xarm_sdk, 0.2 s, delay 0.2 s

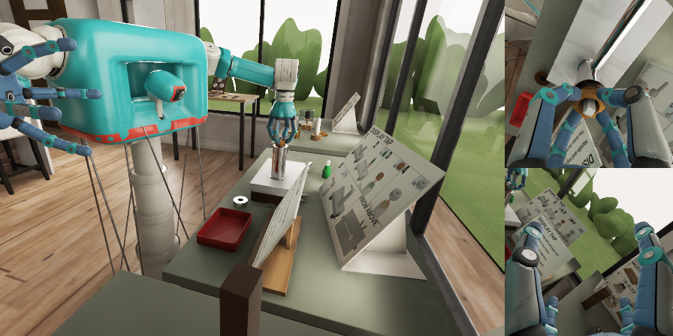R 355 -340 381, 70 71 -7, 71 -70 -4, 126, tips 0 -73 123, 72 0 123, 0 72 123, -72 0 123. L 401 233 212, 0 1 -100, -3 100 1, 29, tips 0 21 122, 20 0 122, 0 -21 122, -21 0 122. Base. Camera 754 -510 439, -49 79 -38, 84 54 4
right.set_servo_cartesian([355.1, -340.0, 380.9, -153.2, -85.5, 18.5])
right.set_gripper_position(850)
right.move_thumb(0.0, -72.6, 123.2)
right.move_index(72.4, 0.0, 123.3)
right.move_middle(0.0, 72.4, 123.3)
right.move_ring(-72.4, 0.0, 123.3)
left.set_servo_cartesian([401.0, 233.0, 212.4, 179.5, -0.1, -178.0])
left.set_gripper_position(195)
left.move_thumb(0.0, 21.0, 121.5)
left.move_index(20.4, 0.0, 122.0)
left.move_middle(0.0, -21.3, 122.0)
left.move_ring(-20.5, 0.0, 121.6)
base.move(0.0, 0.0, 0.0)

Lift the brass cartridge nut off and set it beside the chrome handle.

right.set_servo_cartesian([355.0, -340.0, 380.9, -153.2, -85.5, 18.6])
left.set_servo_cartesian([401.0, 233.2, 214.5, 179.5, -0.1, -177.8])
left.set_gripper_position(96)
left.move_thumb(0.0, -10.1, 99.3)
left.move_index(-21.4, 0.0, 85.7)
left.move_middle(0.0, 20.4, 85.6)
left.move_ring(21.0, 0.0, 86.3)
base.move(-0.2, 0.0, 0.0)
